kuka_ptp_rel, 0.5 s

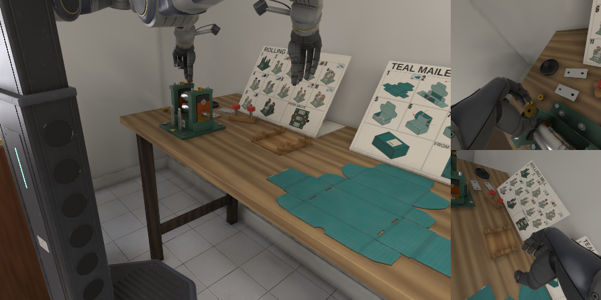R joints 106 99 -90 115 108 -50 -16, 375 -374 247, 0 0 -100, 94 35 0, 44, tips 15 17 124, 22 76 126, 4 76 126, -13 76 121, -27 78 109. L joints 16 94 -103 99 64 -101 131, 470 89 179, 0 0 -100, -67 -74 0, 30, tips 15 -24 124, 24 -70 125, 6 -69 125, -10 -40 66, -21 -39 60. Torso joints 589. Base. Camera -405 -717 411, 74 54 -41, 59 -81 0

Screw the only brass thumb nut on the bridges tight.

R: PTP_REL {A1 -0.03, A2 -0.06, A3 -0.06, A4 -0.09, A5 0.00, A6 -0.01, A7 -0.08}
L: PTP_REL {A1 -0.55, A2 0.17, A3 -0.42, A4 -0.38, A5 0.54, A6 -0.17, A7 1.41}
L: GRIP(24.4)
L: SET_thumb({thumb_x -0.1, thumb_y -4.1, thumb_z 0.0})
L: SET_index({index_x 0.0, index_y 5.0, index_z 0.0})
L: SET_middle({middle_x 0.0, middle_y 3.4, middle_z 0.3})
